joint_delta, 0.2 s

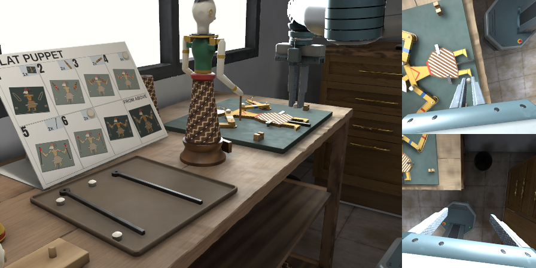R joints 107 33 -79 128 -66 97 -82, 416 -112 286, 0 0 -100, 0 -100 0, 128. L joints 78 68 -79 121 86 -92 -34, 489 380 97, 0 0 -100, -100 -6 0, 15. Torso joints 614. Base. Camera -35 1409 365, 62 -72 -31, -76 -65 0

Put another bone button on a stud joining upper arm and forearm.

R500500500500501500500500 L517406490428492492521485 B500500500
